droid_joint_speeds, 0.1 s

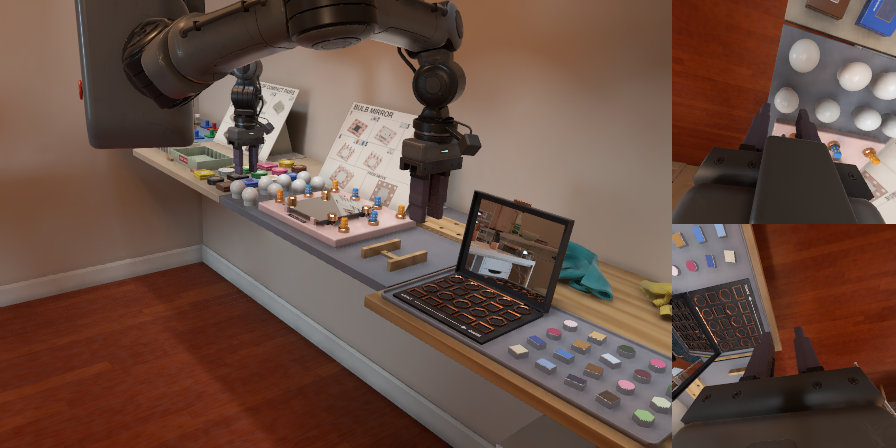R joints 128 62 -126 113 -82 15 28, 431 -370 242, 0 0 -100, -95 -32 0, 30. L joints 107 95 -120 123 -81 -8 -130, 294 469 107, 0 0 -100, 92 39 0, 38. Torso joints 496. Base. Camera -27 -1192 543, 32 89 -33, 94 -33 5

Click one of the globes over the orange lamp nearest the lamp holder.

[0.01, 0.01, 0.00, 0.00, -0.01, 0.00, -0.01, 0.68, 0.00, 0.00, -0.01, 0.01, 0.01, 0.00, 0.01, 0.59, 0.000, 0.000, -0.002, -0.06]
